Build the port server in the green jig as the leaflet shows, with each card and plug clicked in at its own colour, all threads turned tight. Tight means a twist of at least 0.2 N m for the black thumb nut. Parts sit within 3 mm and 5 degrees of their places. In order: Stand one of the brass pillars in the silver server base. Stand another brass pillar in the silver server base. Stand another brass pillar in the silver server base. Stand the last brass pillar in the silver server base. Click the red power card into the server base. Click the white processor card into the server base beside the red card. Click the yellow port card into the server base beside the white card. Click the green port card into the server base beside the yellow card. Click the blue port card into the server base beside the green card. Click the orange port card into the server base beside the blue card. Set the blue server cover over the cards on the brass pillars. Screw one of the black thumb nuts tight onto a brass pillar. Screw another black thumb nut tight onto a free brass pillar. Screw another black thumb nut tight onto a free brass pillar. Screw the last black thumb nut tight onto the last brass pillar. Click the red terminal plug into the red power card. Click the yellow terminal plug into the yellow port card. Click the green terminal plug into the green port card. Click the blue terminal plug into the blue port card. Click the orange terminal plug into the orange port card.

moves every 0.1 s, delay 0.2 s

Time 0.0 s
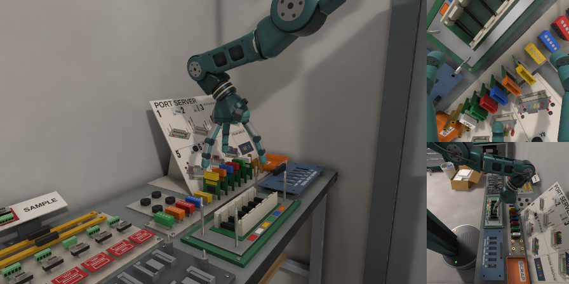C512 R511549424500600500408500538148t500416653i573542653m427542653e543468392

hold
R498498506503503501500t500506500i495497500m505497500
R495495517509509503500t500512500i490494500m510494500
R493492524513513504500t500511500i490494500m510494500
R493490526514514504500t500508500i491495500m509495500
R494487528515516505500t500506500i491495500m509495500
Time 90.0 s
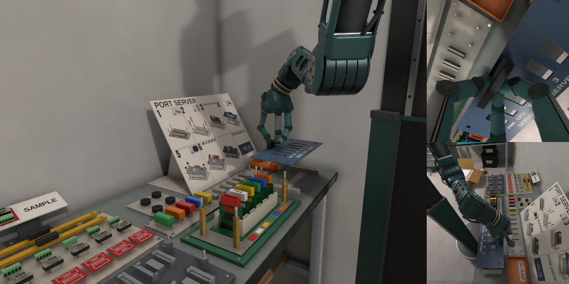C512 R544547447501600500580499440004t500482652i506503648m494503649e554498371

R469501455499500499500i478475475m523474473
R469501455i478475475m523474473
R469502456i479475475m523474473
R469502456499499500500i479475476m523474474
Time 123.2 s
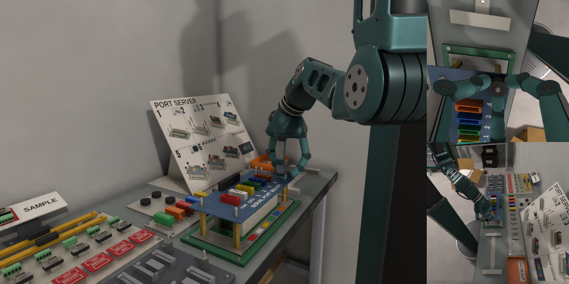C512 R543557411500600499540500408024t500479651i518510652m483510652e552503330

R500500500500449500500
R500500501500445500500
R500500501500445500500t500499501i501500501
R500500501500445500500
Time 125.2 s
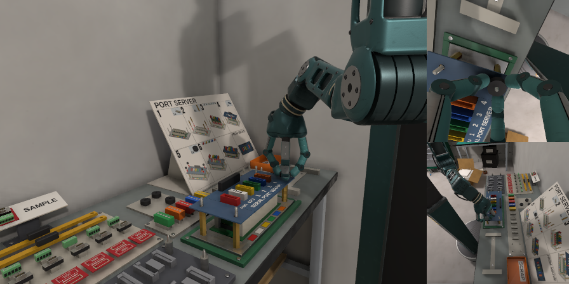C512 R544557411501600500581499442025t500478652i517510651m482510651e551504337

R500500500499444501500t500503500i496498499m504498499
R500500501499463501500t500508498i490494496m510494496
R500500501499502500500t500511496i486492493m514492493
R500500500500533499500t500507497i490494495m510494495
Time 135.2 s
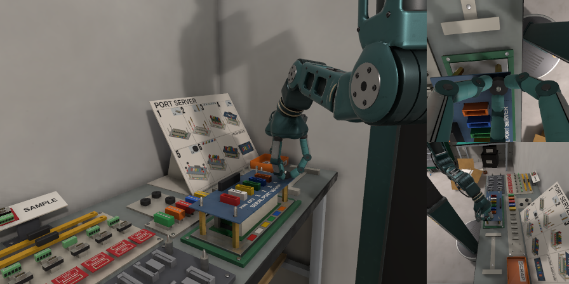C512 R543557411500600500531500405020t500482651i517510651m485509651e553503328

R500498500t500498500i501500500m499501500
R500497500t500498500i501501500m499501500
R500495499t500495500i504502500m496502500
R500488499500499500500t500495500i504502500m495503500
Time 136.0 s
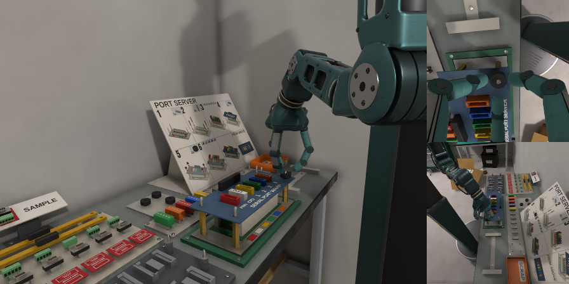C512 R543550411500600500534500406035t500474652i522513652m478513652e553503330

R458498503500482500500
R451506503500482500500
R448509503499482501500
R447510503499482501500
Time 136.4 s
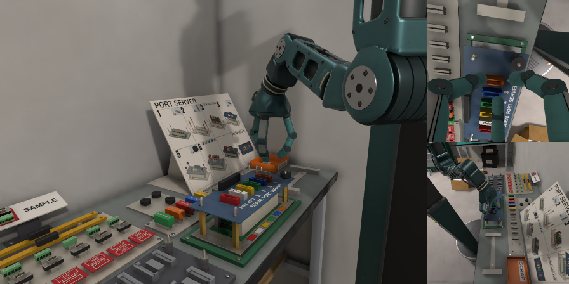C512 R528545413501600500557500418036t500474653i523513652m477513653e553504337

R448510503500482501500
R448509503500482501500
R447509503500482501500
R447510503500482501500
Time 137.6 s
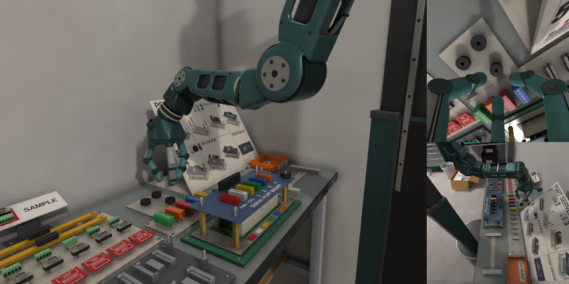C512 R469563417501600500598499482036t500474653i523513652m477513653e530497366

hold
R500500500
hold
R500501500
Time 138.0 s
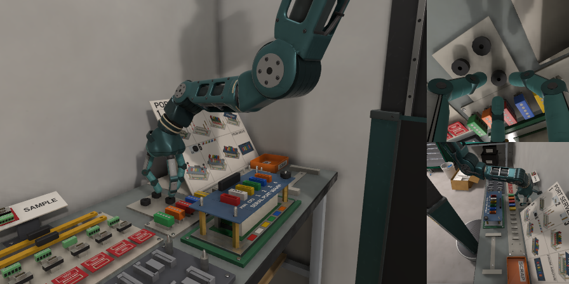C512 R469567417500600500599500487036t500474653i523513652m477513653e530497367

R501507500
R501513499501499500500
R500515499
R500514499t500503500i498499500m503499500
R500509500t500506500i496498500m504497500
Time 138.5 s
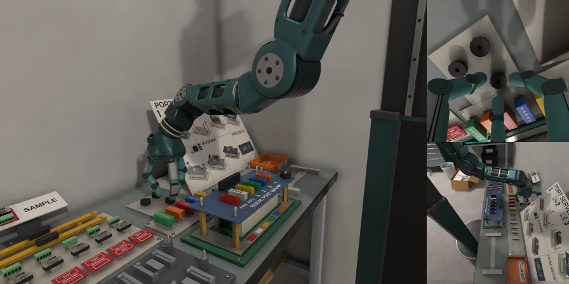C512 R470571417500600501599500488036t500474653i523513652m477513653e529497367

Rm505497500
R500501500t500506500i496498500m505497500
Ri496498500m504498500
Ri496498500
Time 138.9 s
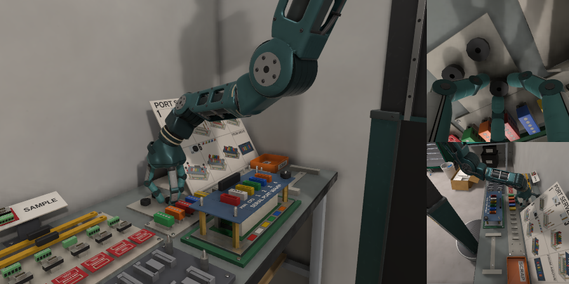C512 R469574417500600501599500488026t500479653i519511652m482511653e529496368

Rt500503498i497498498m504498498
Rt500508496i491495495m510494495
Rt500513494i485492492m516491491
Rt500513494i485491492m516491491
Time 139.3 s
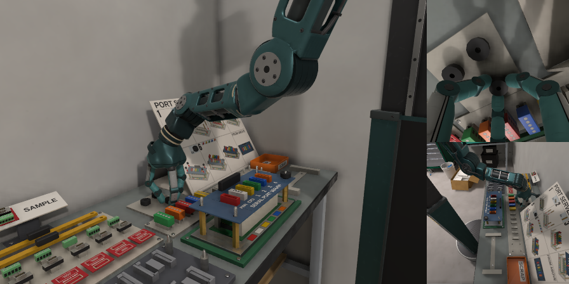C512 R469575417500600501599500488022t500482652i518510652m484509652e529496368

hold
hold
R501490500
R501479500500498500500i484491492
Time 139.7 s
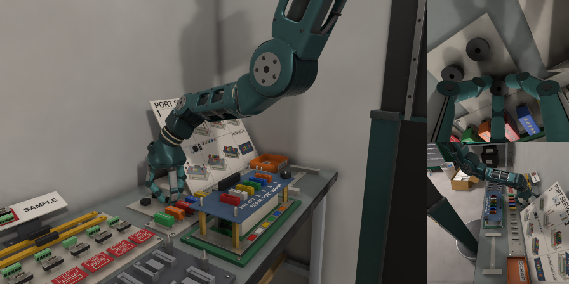C512 R469575417500600501599500488020t500483652i517510652m484509652e529496368

R502467500500496500500
R505460501499493500500
R514461502499492500500
R523467503500491500500
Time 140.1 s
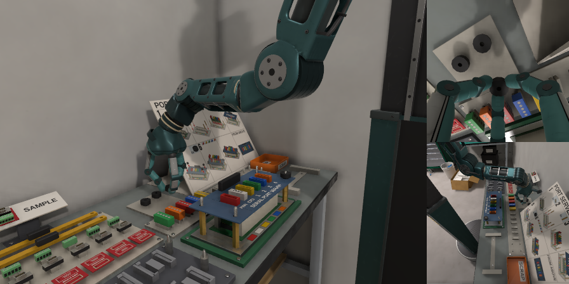C512 R471561417500600501600500494020t500483652i517510652m484509652e531498366

R533475504500491500500
R541483505499491499500
R549491506499491499500
R554496507500491499500
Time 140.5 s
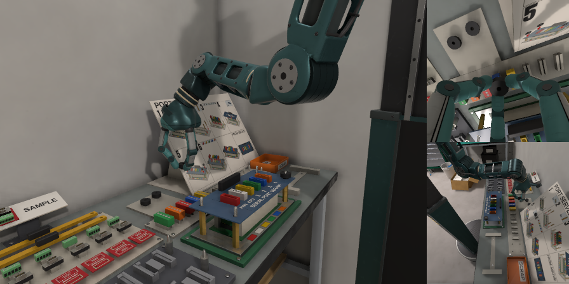C512 R484550418499600501600501508020t500483652i517510652m484509652e538500364

R556498507500491500500
R555498507500491500500
R554498507500492499500
R551498507499492499500
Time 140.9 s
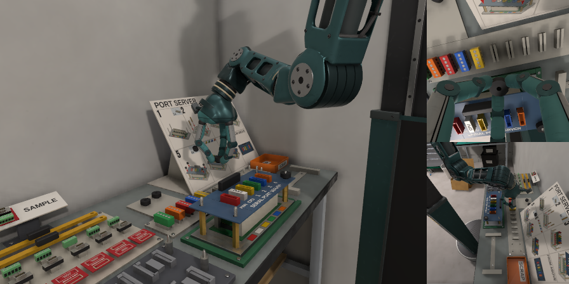C512 R508548421499600501598501521020t500483652i517510652m484509652e546501362

R541499505499493499500
R528499504500496499500
R514500502500498499500
hold
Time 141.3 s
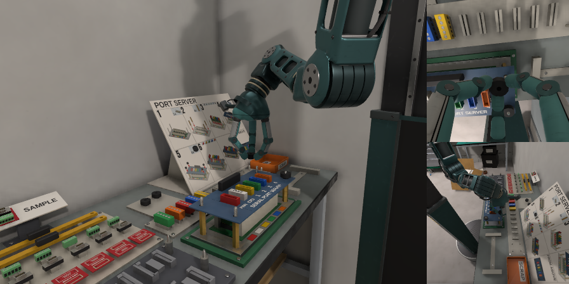C512 R526547423499600500595501531020t500483652i517510652m484509652e550501363

hold
hold
R500509501
R501517501501500500500
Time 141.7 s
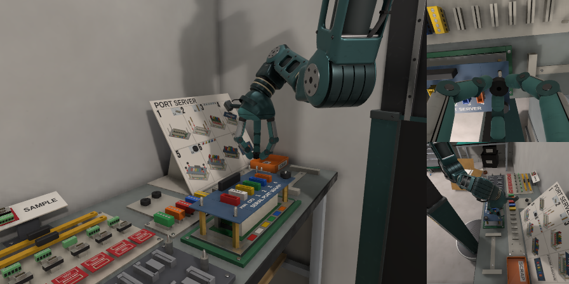C512 R527547423500600500595500531020t500483652i517510652m484509652e550501363

R501516500
R500512499
hold
R499502500
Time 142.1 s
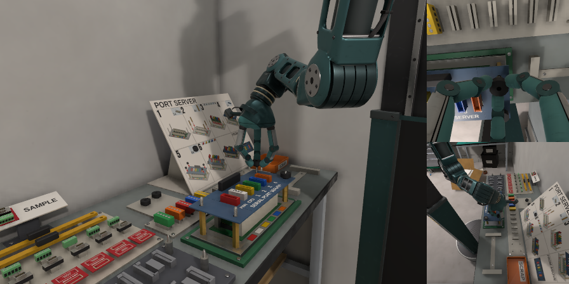C512 R528554423500600501595500531020t500483652i517510652m485509652e550501362

hold
Ri484491491m515492492
R500501500
R500506500t500511495i485491492m515493493
R499510500500503500500t500510496i486492493m513494494
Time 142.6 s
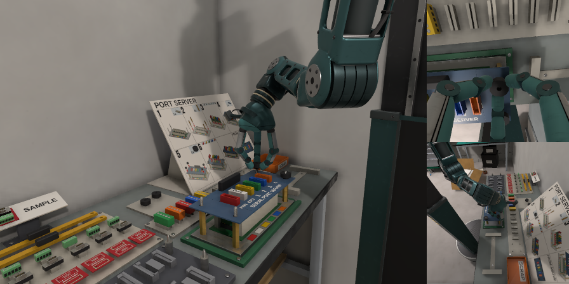C512 R528554423500600501595500531020t500483652i517510652m484509652e550501362

R499507500500519500500t500508496i488493494m511495495
R499502500501536500500t500506497i490494495m510496496
R498501501501545500500t500505498i492495496m508497497
R498501501500547500500t500505498i493496497m507497497
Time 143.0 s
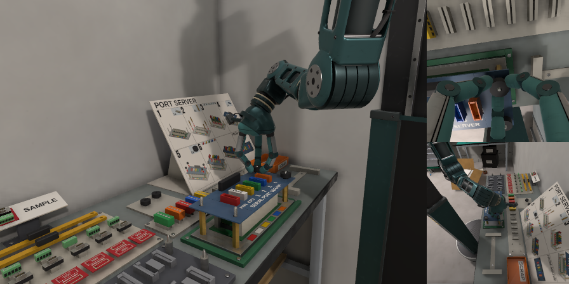C512 R528557423500600501599500513020t500483652i517510652m484509652e551502357

R499501501500546500500m508497497
R499502501501546501500t500504499i494497498m506498498
R499501501501546500500t500501499i498499499m502499499
R499501501501539500500t500499500i501500500m499500500
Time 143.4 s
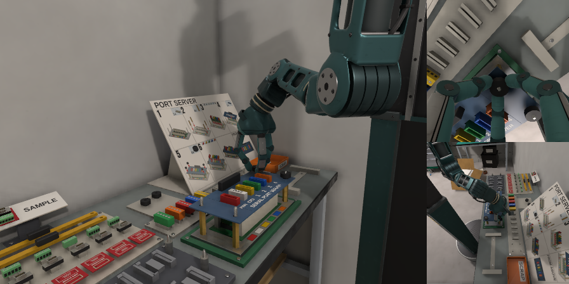C512 R527557423501600501585499447021t500483652i518510652m484509652e551504347

R500501501501506500500t500499500m499501500
R500501500500470500500t500498500i501501500m498501500
R501501500499451500500t500497500i502501500m498501500
R501500500499446500500t500497500i502501500m497502500
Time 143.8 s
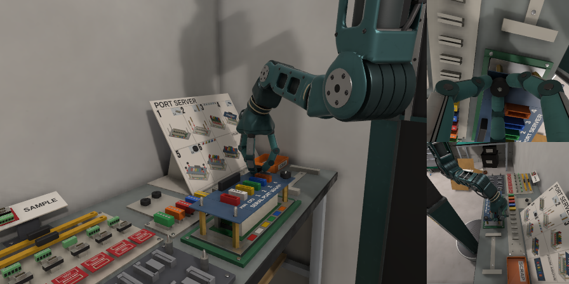C512 R527557423501600501567500426024t500481652i519511652m483510652e551504346

R501500501499445500500
R501500501499444500500t500501500i499499500m501499500
R501500501499444500500t500503500i496498500m503498500
R500500500499450500500
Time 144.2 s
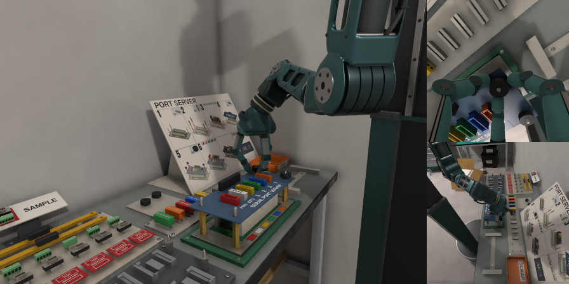C512 R528557423501600501600499497029t500478652i521512652m480512652e550502359

R500500500499485500500t500499500i499500500m501500500
R500500500499526500500t500503498i496497497m505497497
R501500500500549500500t500508496i491495495m511494494
R500500499500555500500t500511495i487493493m514492492
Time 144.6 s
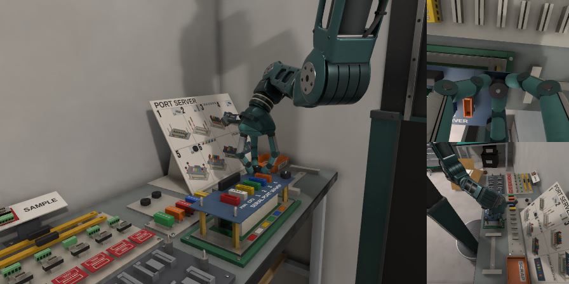C512 R528557424501600500592499538025t500480652i518511652m482510652e550501363

R500499499500556500500t500510496i489493494m513492493
R500499499501556500500t500508497i491495496m510494495
R500499499501555500500t500502499i497498499m504498499
R500499499501551500500t500499500i501500500m499500500
